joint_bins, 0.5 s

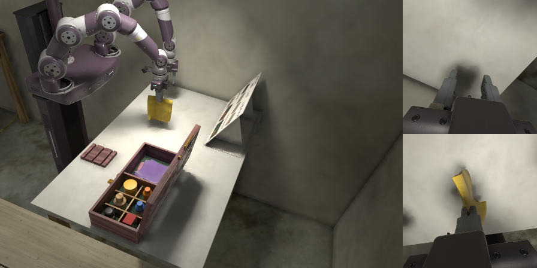R joints -35 32 25 81 0 41 35, 423 70 176, 0 1 -100, 1 -100 -1, 2. L joints 20 34 6 125 0 15 -90, 366 300 142, 0 0 -100, -94 -34 0, 44. Torso joints 764. Base. Camera 972 -1059 1060, -20 73 -66, 93 35 11

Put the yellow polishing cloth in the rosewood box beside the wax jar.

151 131 121 118 122 134 110 0 128 128 128 128 128 128 128 121 128 128 128 128
